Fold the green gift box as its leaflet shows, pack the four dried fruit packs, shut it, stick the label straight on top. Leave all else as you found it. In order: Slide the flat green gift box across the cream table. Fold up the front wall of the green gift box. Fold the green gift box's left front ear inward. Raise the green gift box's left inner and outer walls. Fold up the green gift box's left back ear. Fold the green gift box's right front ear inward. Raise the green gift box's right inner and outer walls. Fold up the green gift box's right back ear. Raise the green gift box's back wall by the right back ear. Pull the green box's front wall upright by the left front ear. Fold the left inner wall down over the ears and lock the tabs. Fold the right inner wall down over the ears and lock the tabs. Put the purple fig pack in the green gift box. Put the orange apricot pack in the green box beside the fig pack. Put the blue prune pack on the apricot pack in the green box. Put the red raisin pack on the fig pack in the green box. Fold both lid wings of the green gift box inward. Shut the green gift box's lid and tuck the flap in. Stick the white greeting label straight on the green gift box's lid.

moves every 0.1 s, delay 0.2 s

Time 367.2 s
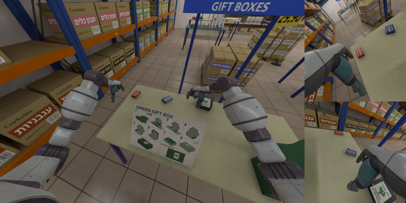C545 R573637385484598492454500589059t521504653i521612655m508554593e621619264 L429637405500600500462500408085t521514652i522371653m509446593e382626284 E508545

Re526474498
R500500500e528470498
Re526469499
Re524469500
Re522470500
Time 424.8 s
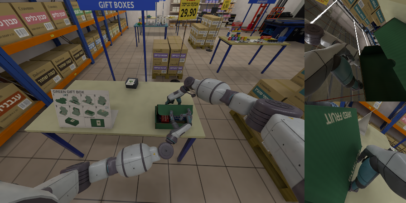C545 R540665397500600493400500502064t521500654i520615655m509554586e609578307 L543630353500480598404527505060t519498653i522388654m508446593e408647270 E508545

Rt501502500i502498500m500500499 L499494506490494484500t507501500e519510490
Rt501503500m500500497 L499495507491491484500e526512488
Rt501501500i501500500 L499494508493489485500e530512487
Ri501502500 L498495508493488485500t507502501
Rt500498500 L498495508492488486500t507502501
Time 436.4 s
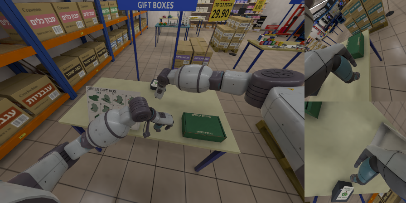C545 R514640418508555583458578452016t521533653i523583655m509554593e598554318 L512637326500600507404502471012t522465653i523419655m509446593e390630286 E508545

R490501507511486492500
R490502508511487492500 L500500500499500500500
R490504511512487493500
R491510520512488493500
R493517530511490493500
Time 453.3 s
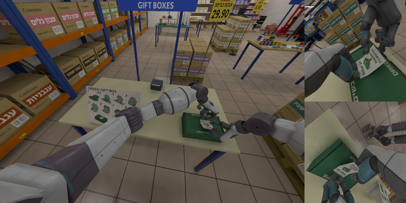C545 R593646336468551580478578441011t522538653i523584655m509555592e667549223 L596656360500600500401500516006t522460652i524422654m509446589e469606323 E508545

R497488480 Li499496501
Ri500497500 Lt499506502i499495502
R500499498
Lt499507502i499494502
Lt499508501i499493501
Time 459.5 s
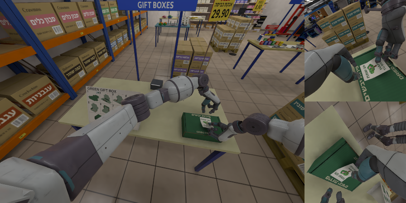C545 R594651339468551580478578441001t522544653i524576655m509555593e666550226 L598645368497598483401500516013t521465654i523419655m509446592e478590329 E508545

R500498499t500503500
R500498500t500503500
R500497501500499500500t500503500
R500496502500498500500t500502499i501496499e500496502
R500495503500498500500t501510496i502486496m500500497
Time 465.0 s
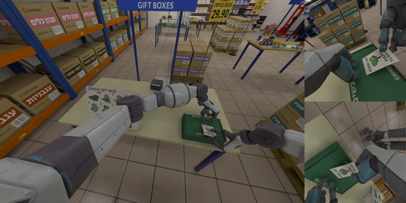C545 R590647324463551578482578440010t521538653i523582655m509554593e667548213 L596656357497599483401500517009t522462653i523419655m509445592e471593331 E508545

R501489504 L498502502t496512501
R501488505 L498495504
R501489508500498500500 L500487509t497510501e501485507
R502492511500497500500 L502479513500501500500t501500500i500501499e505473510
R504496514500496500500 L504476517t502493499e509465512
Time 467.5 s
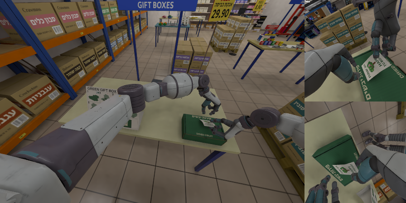C545 R593641337453551572489578438011t521538653i523583655m509554593e667549222 L597645365496598483402500519013t521465653i523419655m509445592e474579335 E508545

R500505500e499508500 L499502495
R500509501i500499499e499513499 L498504490
R500513500e499517497 L497506487
R501511500e499517495 L497506488
R500512498e498518495 L498507488
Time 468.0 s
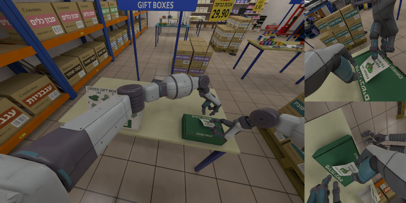C545 R593643337453551572489578438010t521538653i523582655m509554593e666551222 L597646363496598483402500519013t521465653i523419655m509445592e473580335 E508545

R499512497e498517495 L498508488
R499511497e498515495 L499508489
R499511497500501499500i499501501e498514496 L498510491
R499507498e499509497 L499507494
Re499505499
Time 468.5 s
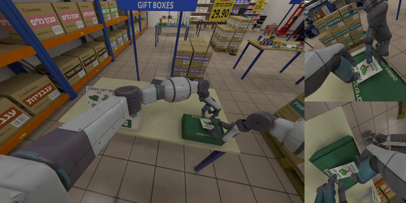C545 R593649336453551572489578438010t521538653i523581654m509554593e666560220 L595650357496598483402500519013t521465653i523419655m509445592e469583335 E508545

hold
hold
hold
R500501498 L498503499501500499500
R499502497 L497506499
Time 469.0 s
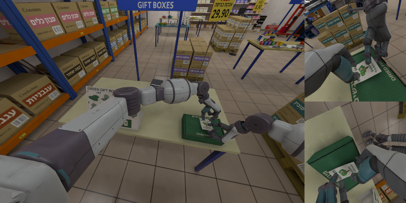C545 R592650336454552572489578438010t521538653i523583655m509554593e665562219 L595651355496598483402500519013t521465653i523419655m509445592e468584335 E508545

R499503496i500499499 L497509499
R499502497 L500509499
L500511500
L499512500
L498509501
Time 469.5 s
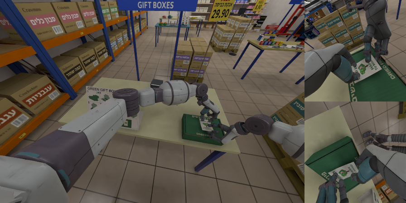C545 R592651335454551573489578438010t521538653i523581655m509554593e665562218 L594654355497599483402501519013t521465653i523419655m509445592e467586334 E508545

hold
Ri499501500 L500499498i500501500
L501491494499500500500t500496499i501506498m500500499
L499485484497500500500t501491498i502511497m500501496
Ri499501501 L496484476495500501500t500501501i500499501m500500501e490495504
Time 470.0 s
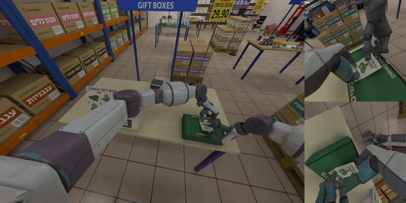C545 R592651335454552573489578438010t521538653i523581654m509554593e666562218 L594656355497599484402500519011t522464653i523419655m509445592e467587334 E508545

R500499501 L495497477494500501500e493500501
R500500503 L496508485i499493502
R501500505 L498516493
R500501504 L498517498499500500500t500501500
R500500502 L498514500
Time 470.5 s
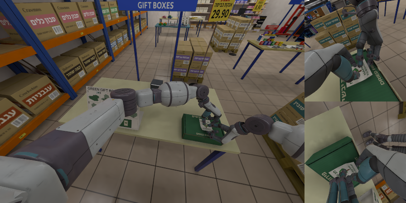C545 R592651335454551573489578438010t521538653i523583655m509554593e665562219 L593653346496597477402500519011t522464653i523420655m509445593e464586335 E508545

Ri500500499 L497512500
L497514499t499501500
Ri500499499 L498516500
L498516500t498503501
hold
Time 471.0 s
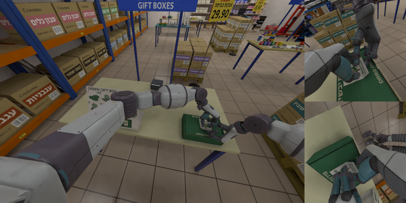C545 R593651336454551573489578438010t521538653i523583655m509554593e665563220 L592657346496597477402500519010t523463653i523419655m509445593e464589334 E508545

Lt497504501i499500500
hold
Lt497505501i499501500
Ri500499500 Lt497505501
Ri500498501
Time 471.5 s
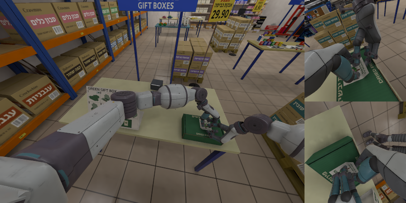C545 R592651336454552573489578438010t521538653i523582654m509554593e666563220 L592656346496597477402500519010t522463653i523419655m509445593e464589334 E508545

R502500504i500497501
R503499504 Lt497506502
R502500504
Lt496506502
Lt496507501
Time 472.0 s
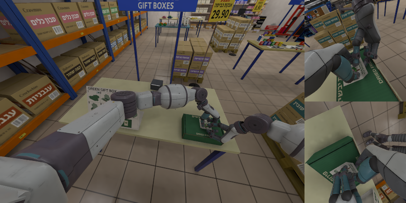C545 R593651337454552573489578438009t521538653i523579655m509554593e666563220 L592656346496597477402500519010t522463653i523419655m509445593e464589334 E508545

hold
Lt496508501
R501500500 L498516501
R501500497 Lt496508501i500500499
R500501495 L498515502t495508501
R500501495
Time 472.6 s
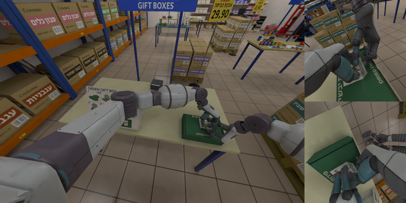C545 R593651337454551573489578438008t521538653i523579655m509554593e665563220 L592656346496597477402500519011t522463653i523420655m509445593e464589334 E508545

R500501496 L498515503t494509502
R501501496500499501500 Li500499501
R500502495 Lt494510502
R500501495 Lt493510502
R499501496 Lt493511502
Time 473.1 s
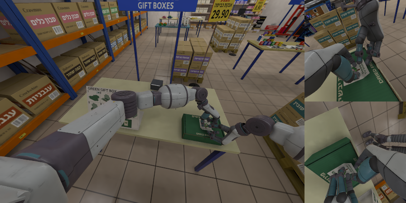C545 R592651333454551573489578438008t521538653i523579655m509554593e666561218 L592656346495597477402499519010t523463653i523419654m509445593e465588334 E508545

R500501496
L498515502
Lt492512501
R501501502
Li499499500
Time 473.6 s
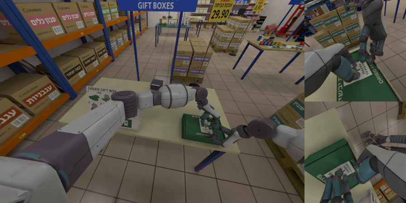C545 R592651330453551572489578438008t521538653i523579655m509554593e666560216 L592656346495597477402499518010t523463653i523420655m509445593e465588334 E508545

Lt491512501
hold
hold
R500503501 Li499498500
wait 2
Lt491512502
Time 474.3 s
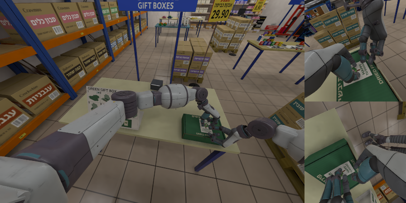C545 R591651330453551572489578438008t521538653i523579655m509554593e666560216 L593656346495597477402499518012t522464653i523419655m509445593e465588334 E508545

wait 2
R498497490t500497500i500502499 L499504501t490512501i500501500
R497493478t500494500i499506499 L500494498
R498488469500502500500t500491500i499509500 L499489490e491495504
R503486467500504500500t500489500i498511500 L497488481501500498500t501500500
R512485466500508500500t500490500i499509500 L496496477502500499500t507492499
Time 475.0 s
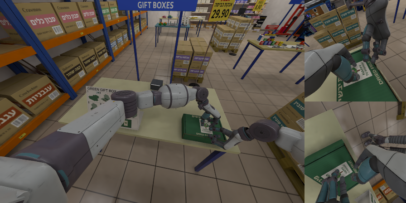C545 R590649325453551572489578438012t521535653i523581655m509554593e666557211 L592655345495597477402499518020t515472655i523419655m509445593e464588334 E508545

R523485468500512500500 L495505479502500499500t508490499
R529486471499514500500 L497513487
R532486472499515501500e494461464 L498516495
R532486474500515501500 L498514500500500500500
R530486475500514500500 L498510500
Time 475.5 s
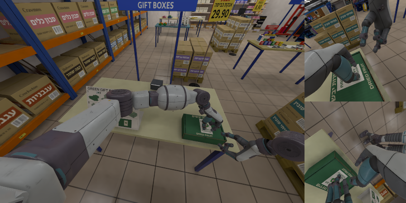C545 R599641310466551579480578441030t521523653i522593655m509554593e667539196 L591654336497598480402500518014t520466654i523419655m509445593e458588335 E508545

R519492483500509500500
L499507500
R501502501 L502499500t501501500
L503491502
L505486510e505490503
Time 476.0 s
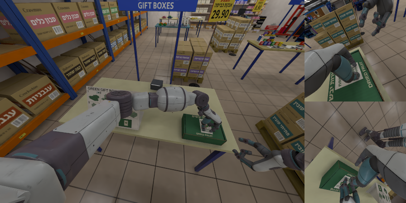C545 R611636301481551584469578446030t521523653i522593655m509554593e664525184 L590656337496598480402500518011t520464653i523419655m509445593e458589335 E508545

L505485521
L506491533
L508500540
L508508539
L506512530
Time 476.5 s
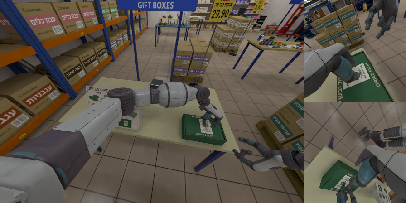C545 R611636301481551584469578446030t521523653i522593655m509554593e663525183 L593651344497598480402501519012t521465653i523419655m509445593e462585336 E508545

L502515516e513502496
L499515505e505503497
L497512500e501504499
L497510499
hold
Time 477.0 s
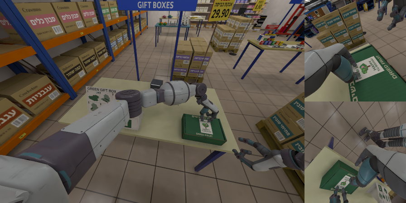C545 R611636301481551584469578446030t521523653i522593655m509554593e663525183 L595656357497598479402501519012t522465653i523419655m509445593e470586333 E508545

L499510500t500503501
hold
hold
Lt500504501
hold
R501500501 Lt500504502
